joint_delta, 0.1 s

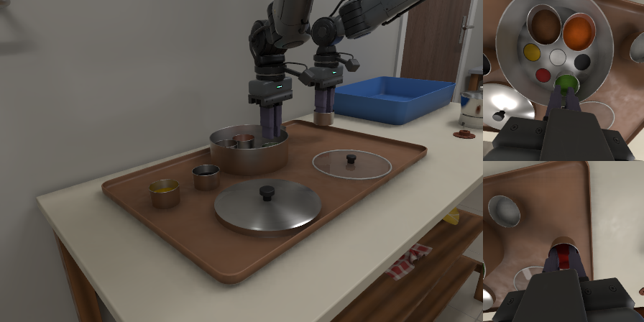R joints -23 4 -5 92 -5 -68 11, 263 -233 83, 0 0 -100, 0 -100 0, 22. L joints -11 -2 -42 78 25 -69 18, 247 1 83, 0 -1 -100, 0 -100 1, 13. Torso joints 714. Base. Camera -276 576 326, 69 -62 -37, -68 -73 -4

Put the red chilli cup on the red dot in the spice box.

R485510447567535448521501 L468547528597495456474500 B500500500
